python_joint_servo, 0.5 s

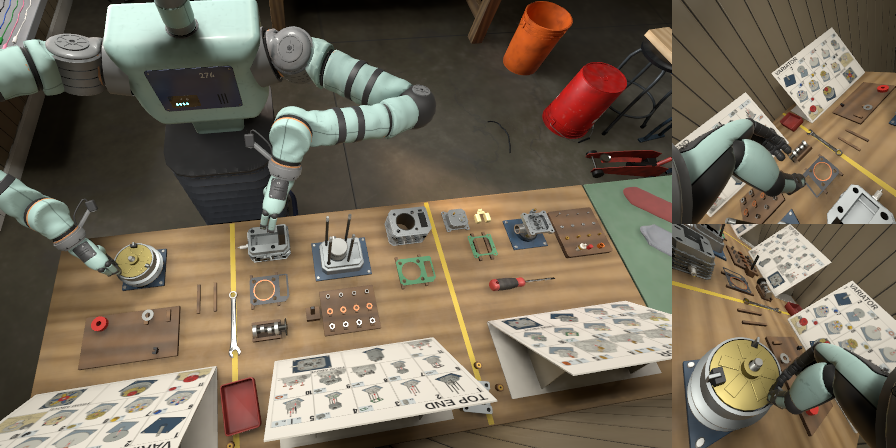R joints 105 80 -142 123 -13 -16 123, 405 -274 87, 0 8 -100, 85 53 4, 4, tips 13 28 104, 13 52 105, 6 38 53. L joints 66 72 -45 137 92 -87 102, 406 134 279, -5 -26 -97, -98 17 0, 30, tips 13 -18 105, 18 -61 105, 4 -60 105. Torso joints 276. Base. Camera 775 202 965, -43 10 -89, 14 99 5
right.servo_j([1.826, 1.400, -2.484, 2.142, -0.226, -0.281, 2.141])
right.gripper.move(0.004)
right.move_thumb(0.013, 0.028, 0.104)
right.move_index(0.013, 0.052, 0.105)
right.move_middle(0.006, 0.038, 0.053)
left.servo_j([1.144, 1.264, -0.777, 2.397, 1.612, -1.525, 1.775])
left.gripper.move(0.030)
left.move_thumb(0.013, -0.018, 0.105)
left.move_index(0.018, -0.061, 0.105)
left.move_middle(0.004, -0.060, 0.105)
torso.move(0.276)
base.move(0.000, 0.000, 0.000)

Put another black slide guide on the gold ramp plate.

right.gripper.move(0.011)
right.move_thumb(0.013, 0.024, 0.104)
right.move_index(0.013, 0.057, 0.105)
left.move_index(0.018, -0.060, 0.105)
left.move_middle(0.004, -0.061, 0.105)
